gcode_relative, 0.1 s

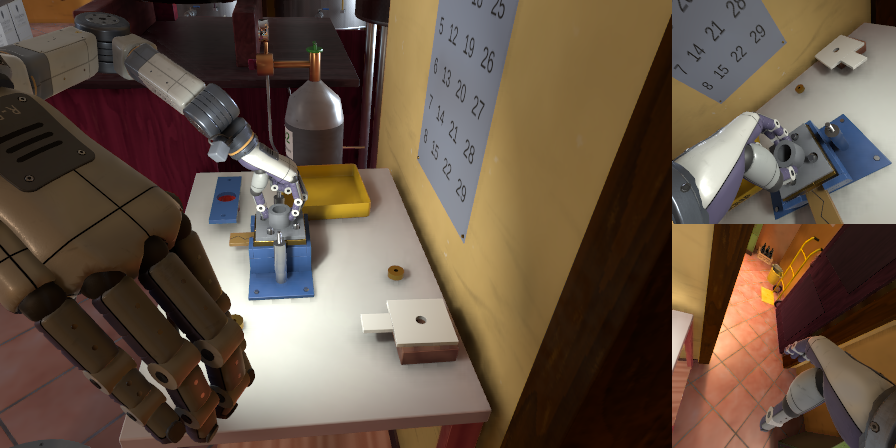R 624 -35 399, 0 0 -100, 100 0 0, 96, tips 15 -12 123, 21 106 124, 4 106 125, -13 107 122, -28 104 102. L 407 507 110, 0 0 -100, -88 -47 0, 32, tips 15 -23 124, 25 -70 125, 7 -70 125, -10 -40 59, -21 -39 54. Base. Camera 785 -161 598, -30 77 -56, 92 38 3

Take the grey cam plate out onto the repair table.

T2 G91 G1 X0.1 Y0.0 Z4.1 A0.0 B0.0 C0.0 S17.1
